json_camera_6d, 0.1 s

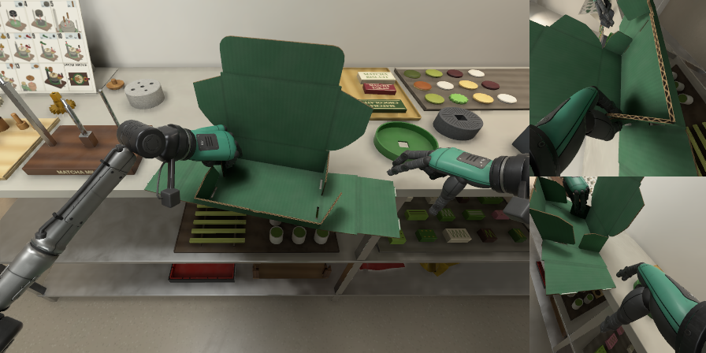R 312 26 529, -19 50 85, -58 -75 31, 95, tips 15 -8 124, 24 102 126, 6 102 125, -10 40 66, -22 39 60. L -91 -32 599, 1 22 98, -96 26 -4, 0, tips 9 -39 123, 20 -48 125, 6 -52 125, -10 -43 56, -22 -41 51. Base. Head 0 41. Camera 1304, 0 -67 -74
{"right": {"position": [0.312, 0.026, 0.529], "rotation": [-0.792, 0.429, -0.434, -0.578, -0.755, 0.310], "gripper": 0.095, "thumb": [0.015, -0.008, 0.124], "index": [0.024, 0.102, 0.126], "middle": [0.006, 0.102, 0.125], "ring": [-0.010, 0.040, 0.066], "little": [-0.022, 0.039, 0.060]}, "left": {"position": [-0.091, -0.032, 0.599], "rotation": [0.265, 0.941, -0.211, -0.964, 0.262, -0.044], "gripper": 0.000, "thumb": [0.009, -0.039, 0.123], "index": [0.020, -0.048, 0.125], "middle": [0.006, -0.052, 0.125], "ring": [-0.010, -0.043, 0.056], "little": [-0.022, -0.041, 0.051]}, "base": [0.000, 0.000, 0.000], "head": [-0.001, 0.722]}

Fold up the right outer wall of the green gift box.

{"right": {"position": [0.326, 0.040, 0.534], "rotation": [-0.726, 0.489, -0.484, -0.602, -0.792, 0.103], "gripper": 0.095, "thumb": [0.015, -0.008, 0.124], "index": [0.024, 0.102, 0.126], "middle": [0.006, 0.102, 0.125], "ring": [-0.010, 0.040, 0.066], "little": [-0.021, 0.039, 0.060]}, "left": {"position": [-0.092, -0.023, 0.610], "rotation": [0.262, 0.937, -0.230, -0.965, 0.256, -0.057], "gripper": 0.000, "thumb": [0.019, -0.067, 0.110], "index": [0.019, -0.034, 0.118], "middle": [0.005, -0.037, 0.117], "ring": [-0.010, -0.044, 0.055], "little": [-0.021, -0.041, 0.052]}, "base": [0.000, 0.000, 0.000], "head": [0.000, 0.722]}
